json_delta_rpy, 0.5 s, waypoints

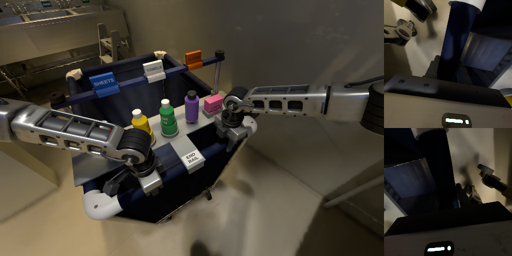R 482 -104 5, -1 1 -100, -81 -58 0, 38. L 309 140 4, 0 2 -100, 81 59 1, 38. Base. Head 3 47. Camera 120 4 478, 68 4 -73, 5 -100 0

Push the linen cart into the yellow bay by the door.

{"right": {"position": {"x": 10.5, "y": 4.3, "z": 0.0}, "rotation": {"roll": -0.5, "pitch": -0.5, "yaw": 1.2}, "grip": 0.00}, "left": {"position": {"x": 2.9, "y": -0.5, "z": 1.0}, "rotation": {"roll": -1.0, "pitch": -0.1, "yaw": 1.1}, "grip": 0.00}, "base": {"forward": 0.3, "left": 0.0, "turn_left": 0.0}}
